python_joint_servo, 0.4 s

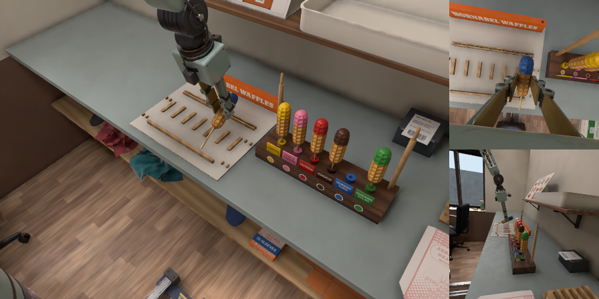R joints 1 39 113 -8 15 6, 819 -23 944, 25 -4 -97, 0 -100 4, 37. Torso joints 154. Camera 252 -576 1622, 48 47 -74, 65 -76 -7
arm.servo_j([0.014, 0.674, 1.966, -0.135, 0.254, 0.110])
arm.gripper.move(0.037)
torso.move(0.154)

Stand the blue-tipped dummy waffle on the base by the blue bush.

arm.servo_j([0.165, 0.612, 2.136, -0.337, -0.126, 0.173])
arm.gripper.move(0.033)
